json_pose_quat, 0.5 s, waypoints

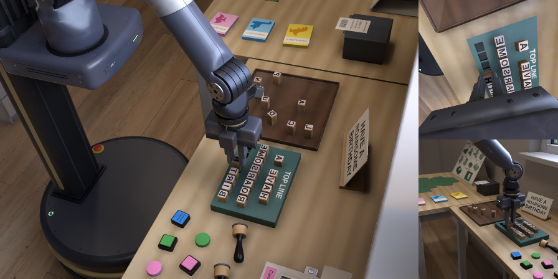R 559 -178 55, 1 1 -100, 100 -1 1, 17. Base. Camera 850 -839 869, -33 62 -72, 92 37 -10
{"arm": {"position": [0.559, -0.178, 0.055], "rotation": [0.000, 0.709, 0.705, 0.005], "gripper": 0.017}, "base": [0.000, 0.000, 0.000]}

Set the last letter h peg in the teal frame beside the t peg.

{"arm": {"position": [0.560, -0.178, 0.041], "rotation": [0.001, 0.709, 0.705, 0.005], "gripper": 0.000}}
